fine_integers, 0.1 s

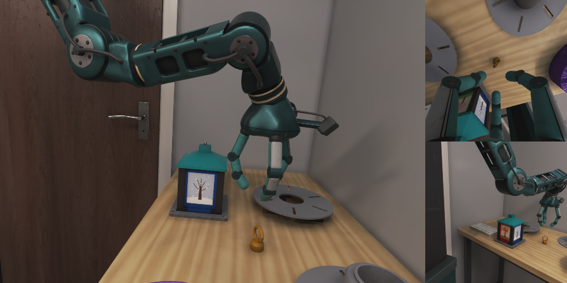R 508 -241 123, -2 1 -100, -95 -32 1, 42, tips 0 -30 153, 25 15 153, -25 15 153. Base. Camera 302 -603 275, 29 94 -19, 96 -28 7
50802,-24076,12308,25464,-18362,-314,4220,0,-2968,15262,2521,1455,15283,-2547,1471,15274,0,0,0

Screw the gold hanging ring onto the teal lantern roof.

50966,-24592,7835,25276,-18633,-78,4220,0,-2963,15286,2463,1443,15253,-2566,1508,15283,-11,0,-3
